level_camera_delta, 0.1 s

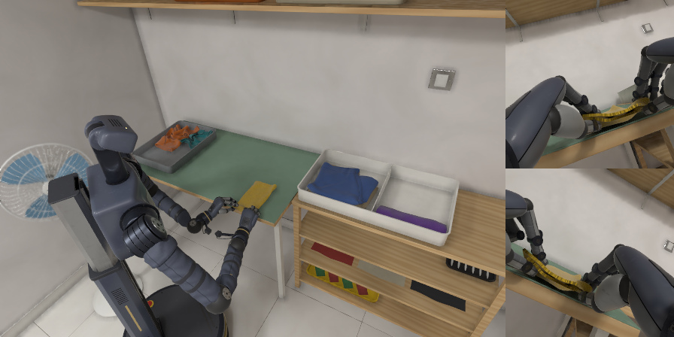R -108 1090 1106, 24 50 83, 27 -86 43, 5, tips 14 30 125, 22 50 126, 4 49 126, -12 47 122, -28 49 109. L -187 1090 1157, 82 41 40, -25 88 -41, 2, tips 15 -33 127, 24 -49 125, 7 -50 127, -10 -43 57, -22 -42 52. Base. Camera 1880, -6 60 80, 100 9 0

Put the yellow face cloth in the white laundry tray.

R500499500500500500495t502514496i498492497m500496498r500501500l500501500 L500499500500500500498t501482495i499504498m499508496r499500499l501500500 B500500500
